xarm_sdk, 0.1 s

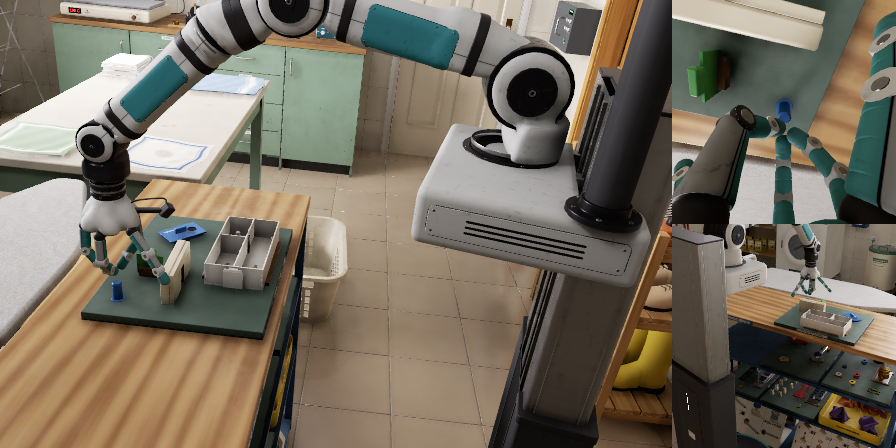R 713 111 969, 0 0 -100, 43 90 0, 6, tips 0 -11 141, 110 -35 132, 8 8 142, -7 9 142, -111 -36 130. Camera 79 922 1582, 23 -86 -45, -95 -30 9
arm.set_servo_cartesian([712.9, 111.4, 968.6, -179.8, -0.2, 154.4])
arm.set_gripper_position(31)
arm.move_thumb(0.0, -10.8, 140.7)
arm.move_index(109.9, -35.4, 131.8)
arm.move_middle(7.6, 7.6, 142.0)
arm.move_ring(-7.3, 8.6, 142.0)
arm.move_little(-111.4, -35.9, 130.5)

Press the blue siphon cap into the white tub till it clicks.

arm.set_servo_cartesian([712.9, 111.4, 959.5, -179.8, -0.2, 154.4])
arm.set_gripper_position(134)
arm.move_thumb(0.0, -20.7, 146.5)
arm.move_index(112.5, -36.5, 129.1)
arm.move_middle(12.2, 16.6, 146.4)
arm.move_ring(-11.9, 16.8, 146.5)
arm.move_little(-113.0, -36.2, 129.3)
